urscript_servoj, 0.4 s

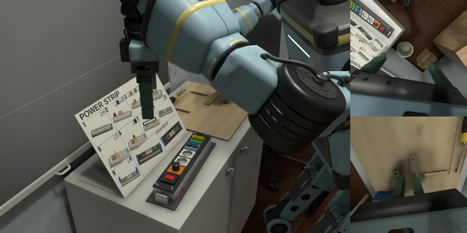R joints 62 100 -77 112 -96 57 -50, 280 -547 98, 0 0 -100, 91 -42 0, 20. L joints 123 40 -75 84 -80 115 -133, 509 263 459, 0 0 -100, 0 100 0, 110. Torso joints 472. Base. Camera 457 838 753, 1 -86 -51, -100 1 -2
servoj([1.0833, 1.7377, -1.3524, 1.9538, -1.6765, 1.0001, -0.8756]) # right
rq_move(209) # right
servoj([2.1448, 0.7058, -1.3137, 1.4631, -1.3981, 2.0090, -2.3184]) # left
rq_move(0) # left
set_torso([0.472])
set_base([0.000, 0.000, 0.0000])

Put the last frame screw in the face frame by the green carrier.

servoj([1.1061, 1.7934, -1.4588, 1.7220, -1.4922, 0.9139, -1.2250]) # right
servoj([2.1419, 0.7054, -1.3152, 1.4624, -1.3993, 2.0075, -2.3196]) # left
set_base([0.000, 0.000, -0.0001])
